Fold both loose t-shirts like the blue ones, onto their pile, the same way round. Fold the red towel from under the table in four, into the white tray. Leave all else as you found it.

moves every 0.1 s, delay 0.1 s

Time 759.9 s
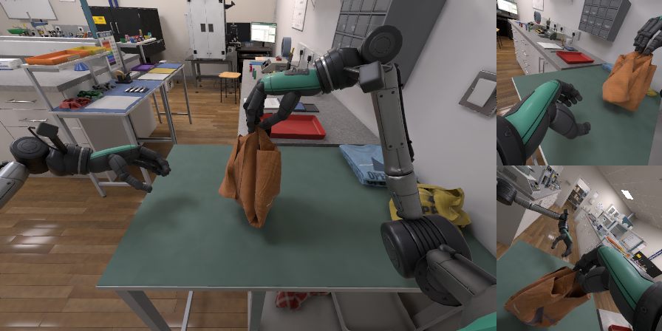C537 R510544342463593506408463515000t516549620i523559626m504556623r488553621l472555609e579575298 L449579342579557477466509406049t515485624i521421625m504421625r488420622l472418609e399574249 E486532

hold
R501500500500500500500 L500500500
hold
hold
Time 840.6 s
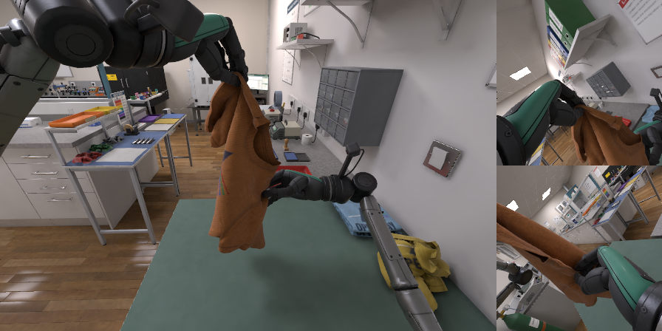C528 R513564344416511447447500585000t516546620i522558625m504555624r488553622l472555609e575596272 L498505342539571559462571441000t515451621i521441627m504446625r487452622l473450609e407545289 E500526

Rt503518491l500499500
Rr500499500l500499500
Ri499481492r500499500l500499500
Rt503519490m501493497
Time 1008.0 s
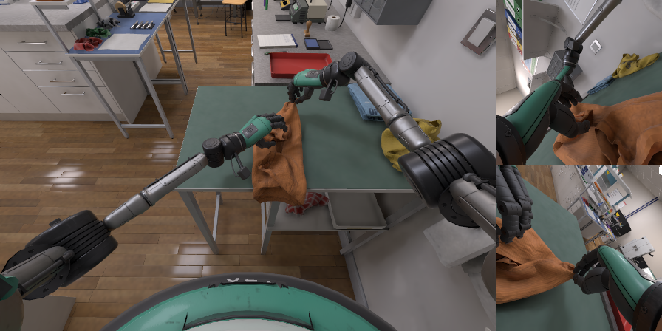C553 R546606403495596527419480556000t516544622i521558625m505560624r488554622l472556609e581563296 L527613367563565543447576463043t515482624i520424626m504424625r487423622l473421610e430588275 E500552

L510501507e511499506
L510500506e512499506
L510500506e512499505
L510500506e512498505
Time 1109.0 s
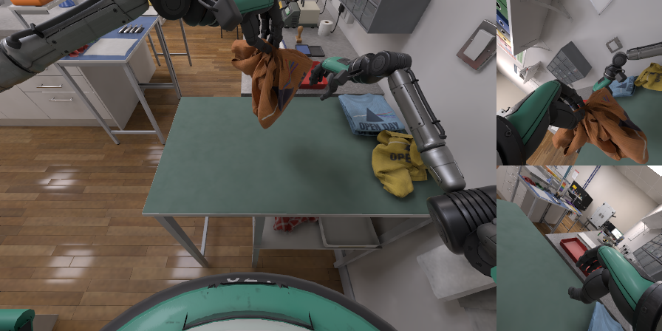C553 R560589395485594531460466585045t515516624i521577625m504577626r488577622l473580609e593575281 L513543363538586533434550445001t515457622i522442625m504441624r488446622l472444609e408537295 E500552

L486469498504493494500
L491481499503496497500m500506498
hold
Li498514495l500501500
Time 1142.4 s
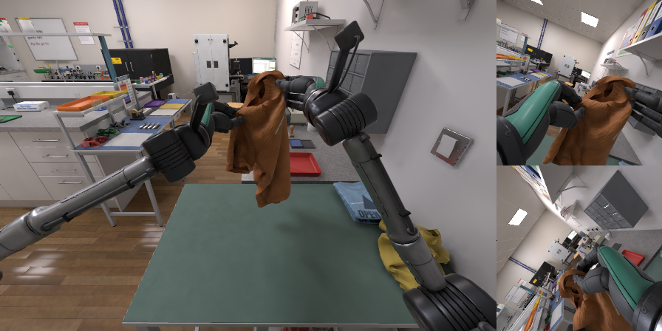C531 R522517373429500570570500571000t516545622i521559626m505557625r488552622l473555609e579583284 L497536367570535562548541422000t517454621i521440626m504442624r488446621l472444609e405562283 E500530

R503499500 L489479502505505516500
R503499500 L490480502505506516500t501484493i500515494l500501500
R503500499 L494481502505506516500
R503500499 L496481503505505515500
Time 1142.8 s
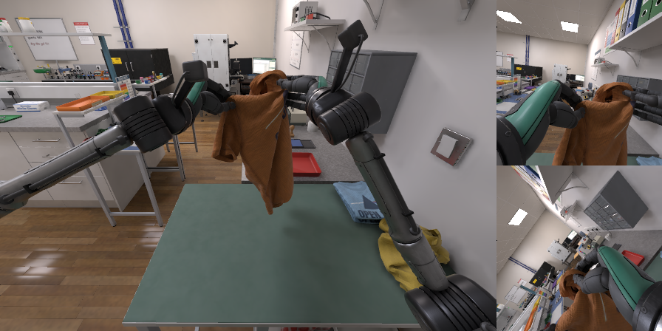C531 R523517373429500570570500571000t516545622i521559626m505557625r488552622l473555609e580583284 L492526368564549559527558423000t518454621i522440626m504442625r488447621l472445609e399550282 E500530

L498482504505505515500e498477502
R502499500 L498483504505505516500i498516494e496477500
R502500500 L498482503506505516500
R502499500 L498482503505505516500
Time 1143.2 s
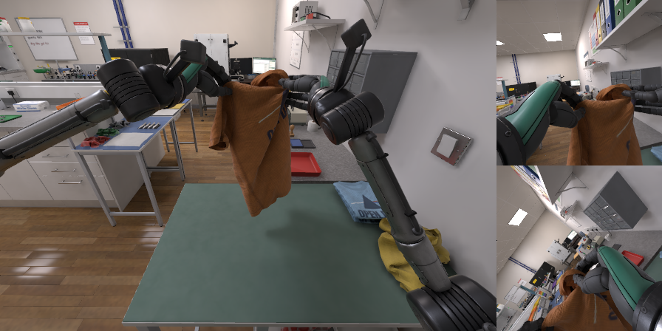C531 R524517373429500571571500571000t516545622i521559626m505557625r488552622l473555609e580583283 L491520369557558559509567426000t517454621i521440626m504442625r488447621l472445609e398542282 E500530

R502499500 L498483504505505516500
R502500500 L499483503505505515500
R502500500 L499483503505505515500
R502500499 L498483503505505516500
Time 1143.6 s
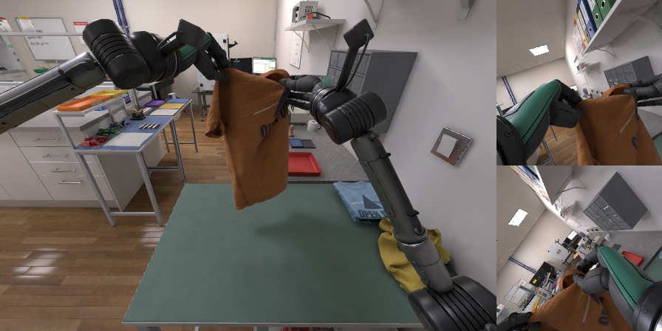C531 R525517373429500570570500571000t516545622i521559626m505557625r488552622l473555609e581583283 L489512371545566560484572432000t517454621i520440626m504442625r488447621l472445609e399532283 E500530

R502500499 L498483504506505516500
R502500500 L498484503505505515500
R501499500 L499490501503503509500
L500496500501501503500e501492499
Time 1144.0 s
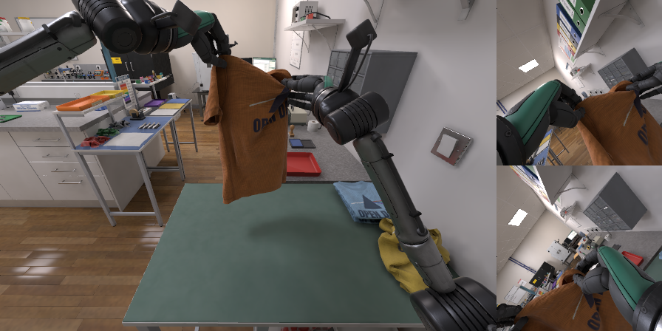C531 R526517373429500570570500571000t516545622i521559626m505557625r488552622l473555609e581583283 L488506373535570561466571438000t517454621i520440626m504442625r488447621l472445609e400526284 E500530

Le499495498
hold
hold
hold
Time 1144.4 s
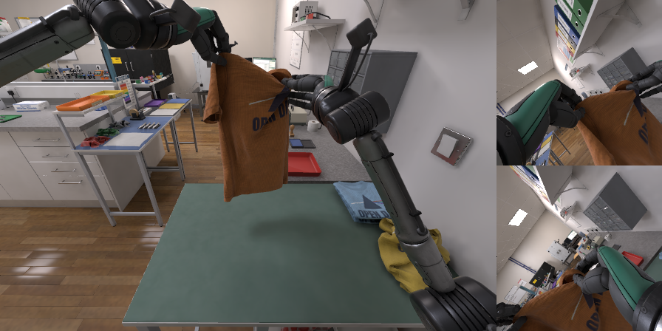C531 R526517373429500570570500571000t516545622i521559626m505557625r488552622l473555609e581583283 L488506373535571561466571438000t517454621i520440626m504442625r488447621l472445609e400525283 E500530

hold
hold
Rt501516493
Rt500505497i500494497m500501499r499507501l499507501
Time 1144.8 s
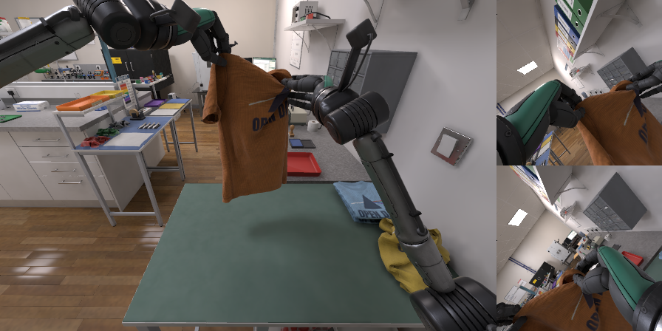C531 R526517373429500570570500571000t516545622i521559626m505557625r488552622l473555609e581583283 L488506373535571561466571438000t517454621i520440626m504442625r488447621l472445609e400525283 E500530

Rt499486502i500508500m499512501r499517501l497516501
Rt499473503i500515500m499518501r500522500l499519500
Rt499471502i500519500m500517501r501514499
Rt499483501i500512500m500509500r501509499l501510499
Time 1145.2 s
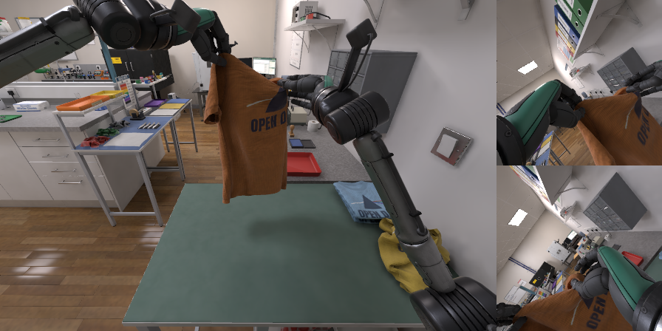C531 R526517373429500571571500571028t516527624i521569626m504571625r487571623l471572610e581583283 L488506373535571561466571438000t517454621i520440626m504442625r488447621l472445609e400525283 E500530

Rt499494500i500504500r500504499l501506499
Rr500503500
Rt500501500
hold
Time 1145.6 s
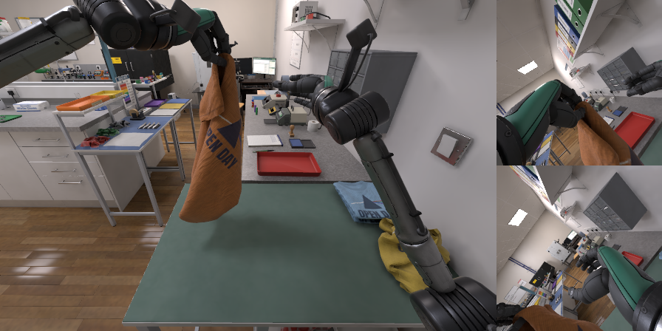C531 R526517373429500570570500571046t515516624i521577626m504577625r488577622l472579609e581583283 L488506373535571561466571438000t517454621i520440626m504442625r488447621l472445609e400525283 E500530

hold
hold
R501500499t500497500i500503500m500503500r500503500l500503500
R504500496
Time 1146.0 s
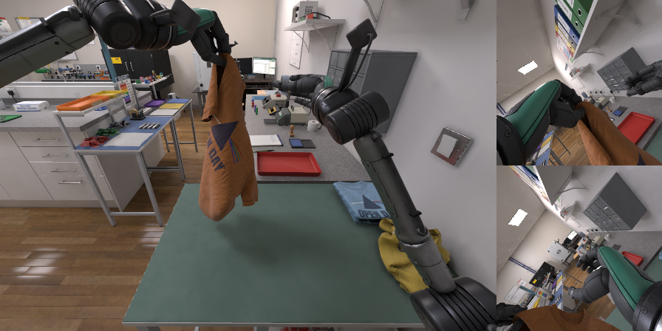C531 R526517373429500570570500571045t515517624i521577626m504577625r488577622l472579609e581583283 L488506373535571561466571438000t517454621i520440626m504442625r488447621l472445609e400525283 E500530

R508500492t500498500m500502500
R513499487
R517499483
R518500481e517503487
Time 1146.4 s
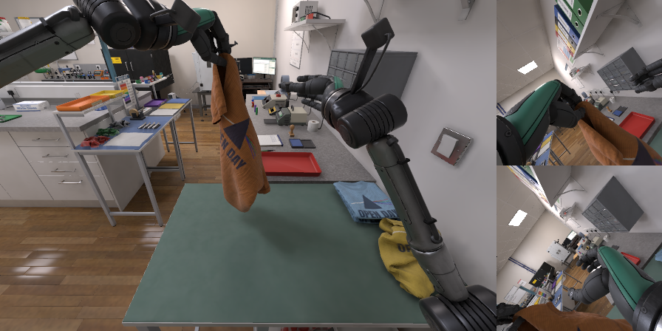C531 R531517367429500571571500571050t515514624i521579626m504579625r488580622l472582609e585585279 L488506373535571561466571438000t517454621i520440626m504442625r488447621l472445609e400525283 E500530

R516499483e517501488
R509499490
hold
hold
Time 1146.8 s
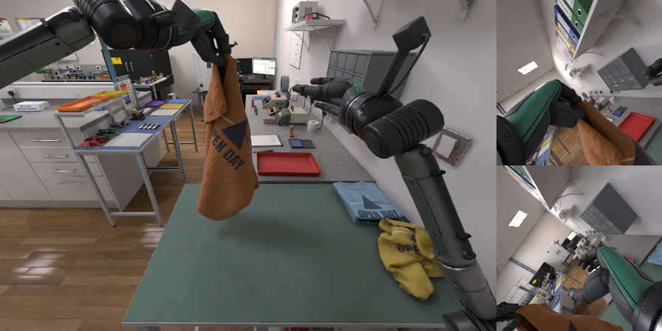C531 R535517363429500571571500571050t515514624i521579626m504579625r488580622l472582609e590586276 L488506373535571562465571438000t517454621i520440626m504442625r488447621l472445609e400525283 E500530

hold
R500499500
hold
R502499499
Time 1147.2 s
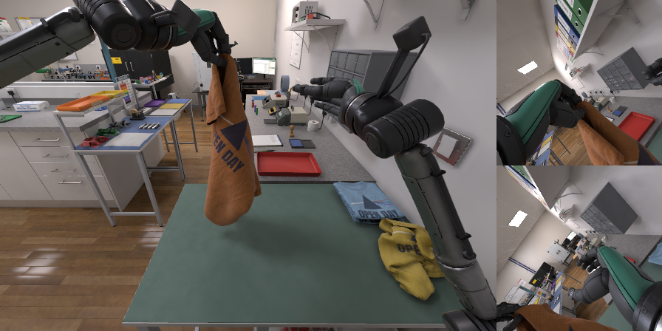C531 R535517363429500570570500571050t515514624i521579626m504579625r488580622l472582609e590586276 L488506373535571561466571438000t517454621i520440626m504442625r488447621l472445609e400525283 E500530

hold
hold
hold
hold
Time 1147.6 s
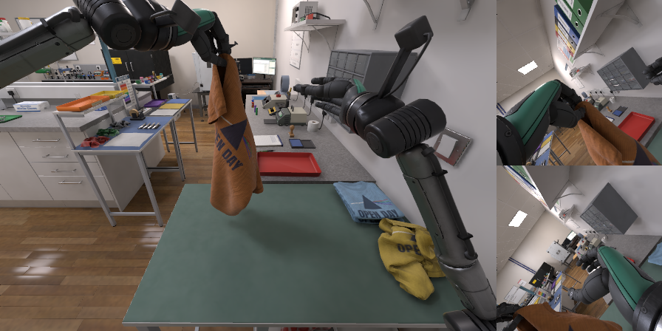C531 R536517363429500570570500571050t515514624i521579626m504579625r488580622l472582609e590586276 L488506373535571561466571438000t517454621i520440626m504442625r488447621l472445609e400525283 E500530

hold
hold
R504513502499499499500t500498500i500502500m500502500r500502500l500502500 L503497501
R507527504498498498500t500497500 L506495502
